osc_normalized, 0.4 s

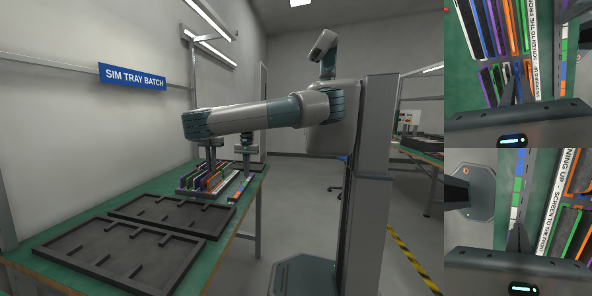R 420 -32 841, 0 0 -100, 100 1 0, 2. L 568 109 899, 0 0 -100, -100 -1 0, 14. Base. Camera 152 997 1193, 37 -91 -19, -93 -37 -2

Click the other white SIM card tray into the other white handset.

[0.000, -0.116, 0.357, 0.000, 0.000, 0.000, 1.00, 0.079, 0.002, -0.075, -0.001, 0.004, 0.000, 0.79, 0.000, 0.000, 0.000]
